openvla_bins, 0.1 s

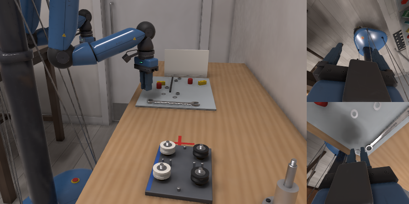R -29 -64 1094, 0 92 39, 69 28 -67, 18. L -359 -240 1461, 0 92 38, 58 31 -75, 94. Base. Camera 427, 0 -92 -38

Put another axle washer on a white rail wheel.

135 133 111 128 128 128 41 128 128 128 128 128 128 255 128 128 128
